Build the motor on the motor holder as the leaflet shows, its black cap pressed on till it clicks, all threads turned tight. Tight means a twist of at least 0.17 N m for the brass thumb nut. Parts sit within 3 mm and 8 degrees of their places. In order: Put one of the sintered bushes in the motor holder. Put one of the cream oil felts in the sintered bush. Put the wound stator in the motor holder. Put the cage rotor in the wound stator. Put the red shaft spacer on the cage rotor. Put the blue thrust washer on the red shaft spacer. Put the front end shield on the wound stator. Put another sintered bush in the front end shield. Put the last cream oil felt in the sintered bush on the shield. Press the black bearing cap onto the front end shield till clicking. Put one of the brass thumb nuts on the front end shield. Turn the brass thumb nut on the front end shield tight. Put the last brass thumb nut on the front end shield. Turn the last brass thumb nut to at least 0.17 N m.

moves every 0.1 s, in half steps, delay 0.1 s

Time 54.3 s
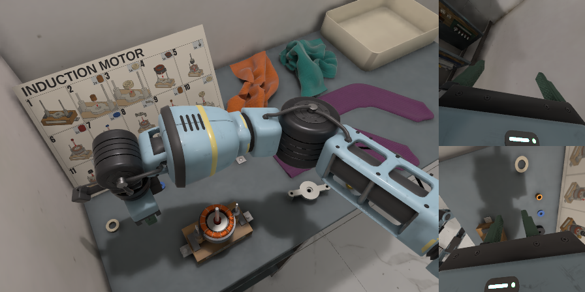C557 R465654308501600500450501587040e541604323 L543717152440576526467506406110e638636113

R508542596
R509540575
R508540548
R503526523
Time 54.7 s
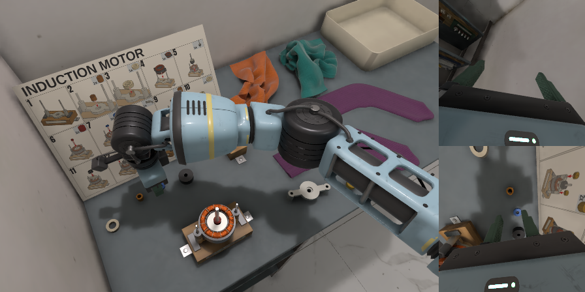C557 R466664327501600500450501587040e543606324 L543717152440576526467506406110e638636113

R501510507
hold
hold
R503518500500500500494
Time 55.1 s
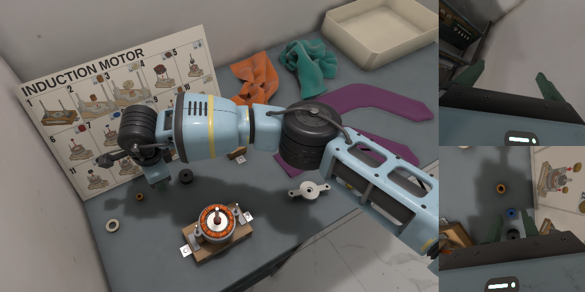C557 R467667330501600500450500587040e543607324 L543717152440576526467506406110e638636113

R504536499
R503532497
hold
R500502500
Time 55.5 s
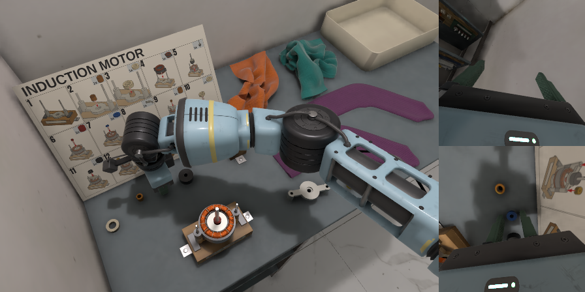C557 R467672330501600500450500587034e544609324 L543717152440576526467506406110e638636113

R500500500500500500476
hold
hold
hold
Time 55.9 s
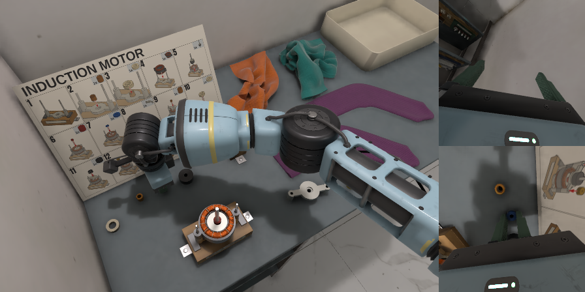C557 R467673330501600500450500587020e544609324 L543717152440576526467506406110e638636113

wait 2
R500468500
R505434496
R526418482e533462528
R549422466500500500500
